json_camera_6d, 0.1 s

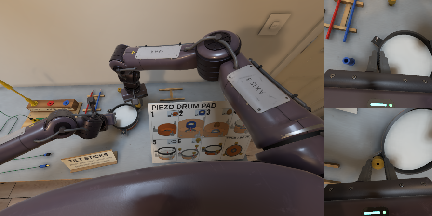R -127 -18 665, 0 53 85, -94 29 -18, 27. L -266 42 635, -10 -10 99, 99 -13 8, 5. Base. Camera 1426, 0 -53 -85
{"right": {"position": [-0.127, -0.018, 0.665], "rotation": [0.343, 0.795, -0.500, -0.940, 0.289, -0.183], "gripper": 0.027}, "left": {"position": [-0.266, 0.042, 0.635], "rotation": [-0.117, -0.986, -0.114, 0.988, -0.127, 0.085], "gripper": 0.005}, "base": [0.000, 0.000, 0.000]}

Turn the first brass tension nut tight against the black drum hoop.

{"right": {"position": [-0.127, -0.018, 0.665], "rotation": [0.196, 0.829, -0.524, -0.981, 0.161, -0.112], "gripper": 0.042}, "left": {"position": [-0.266, 0.042, 0.635], "rotation": [-0.121, -0.986, -0.115, 0.988, -0.131, 0.083], "gripper": 0.000}, "base": [0.000, 0.000, 0.000]}
